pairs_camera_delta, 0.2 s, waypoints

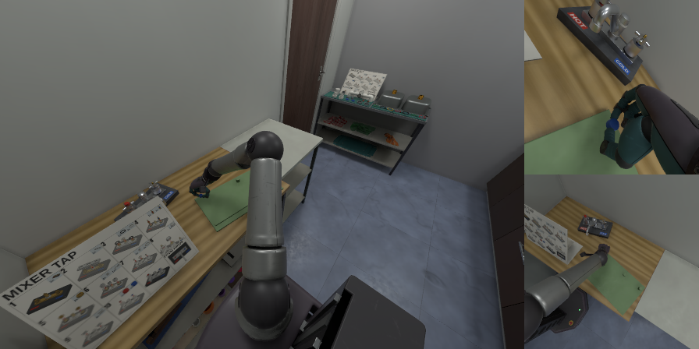R -310 113 921, -2 73 69, -98 -15 14, 6, tips 18 31 106, 18 61 108, 7 44 66, -10 42 59, -21 41 53. Base. Camera 756, 0 -73 -68

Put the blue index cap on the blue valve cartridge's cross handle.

position x=-6 y=-10 z=-8 rotation rx=-0.1 ry=+0.2 rz=+0.9 grip=-3 thumb thumb_x=+0 thumb_y=+1 thumb_z=-1 index index_x=+0 index_y=-3 index_z=-1 middle middle_x=+0 middle_y=+0 middle_z=+0 ring ring_x=+0 ring_y=+0 ring_z=+0 little little_x=+0 little_y=+0 little_z=+0 | base forward=+0 left=+0 turn_left=+0.0
